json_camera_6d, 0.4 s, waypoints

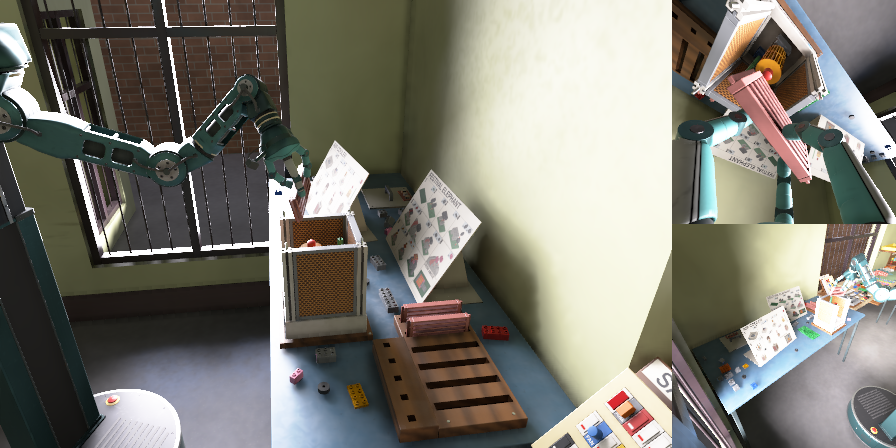R -103 -101 1147, 28 75 59, -39 -47 79, 51, tips 0 -47 153, 6 3 150, -41 24 152. Base. Camera 1565, -1 -90 -44
{"arm": {"position": [-0.103, -0.101, 1.147], "rotation": [-0.874, 0.457, -0.162, -0.394, -0.473, 0.788], "gripper": 0.051, "thumb": [0.000, -0.047, 0.153], "index": [0.006, 0.003, 0.150], "middle": [-0.041, 0.024, 0.152]}, "base": [0.000, 0.000, 0.000]}

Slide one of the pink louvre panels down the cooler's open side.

{"arm": {"position": [-0.135, -0.045, 1.127], "rotation": [-0.800, 0.317, -0.510, -0.596, -0.315, 0.739], "gripper": 0.047, "thumb": [0.000, -0.046, 0.152], "index": [-0.002, -0.001, 0.144], "middle": [-0.040, 0.023, 0.152]}, "base": [0.000, 0.000, 0.000]}
